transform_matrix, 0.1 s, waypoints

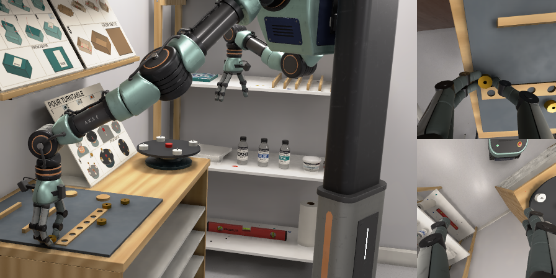R 591 -261 228, 0 0 -100, 0 100 0, 126, tips 0 -75 146, 12 74 147, -12 74 147. L 287 688 25, 0 0 -100, 41 -91 0, 21, tips 0 18 146, 12 -17 147, -12 -23 147. Base. Camera -862 1301 595, 69 -68 -25, -70 -72 3
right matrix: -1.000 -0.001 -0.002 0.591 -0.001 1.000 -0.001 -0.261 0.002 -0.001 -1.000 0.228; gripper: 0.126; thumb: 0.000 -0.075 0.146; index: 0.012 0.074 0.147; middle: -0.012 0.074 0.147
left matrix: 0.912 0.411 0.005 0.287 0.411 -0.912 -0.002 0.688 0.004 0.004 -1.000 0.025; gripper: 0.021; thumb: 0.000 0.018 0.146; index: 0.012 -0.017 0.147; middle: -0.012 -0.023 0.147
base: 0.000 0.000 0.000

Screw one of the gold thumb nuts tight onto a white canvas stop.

right matrix: -1.000 -0.001 -0.001 0.591 -0.001 1.000 -0.001 -0.261 0.001 -0.001 -1.000 0.228
left matrix: 0.912 0.410 0.003 0.287 0.410 -0.912 0.005 0.688 0.005 -0.003 -1.000 0.024; gripper: 0.001; thumb: 0.000 -0.001 0.137; index: 0.012 -0.002 0.141; middle: -0.012 -0.007 0.142
base: 0.000 0.000 0.001
